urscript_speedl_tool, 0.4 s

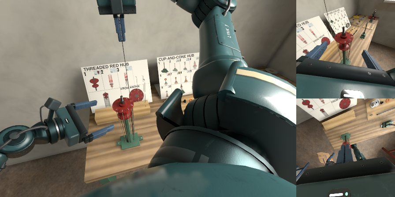R -94 150 482, 0 100 -1, 99 0 15, 1. L -163 344 285, 67 34 66, 63 21 -75, 110. Base. Head -55 43. Camera 658, 0 68 73, 100 0 0

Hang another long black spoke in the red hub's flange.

speedl(in_tool([-0.114, -0.106, -0.146, -0.05, -0.01, -2.09]), a=5) # right
rq_move(254) # right
speedl(in_tool([0.000, 0.000, 0.000, 0.00, 0.00, 0.00]), a=5) # left
rq_move(0) # left
set_base([0.000, 0.000, 0.000])
set_head([0.00, 0.00])
